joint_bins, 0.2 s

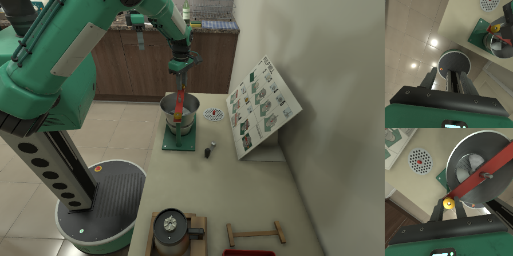R joints 134 -3 -130 97 -41 55 108, 511 70 180, 1 0 -100, -65 -76 -1, 27. L joints 149 51 -116 133 -49 84 78, 349 203 312, -1 -1 -100, 11 -99 1, 60. Torso joints 584. Base. Camera 450 -674 624, 11 72 -68, 99 -13 2

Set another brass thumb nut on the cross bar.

132 123 123 128 136 125 194 90 128 128 128 128 128 128 128 139 128 128 128 128
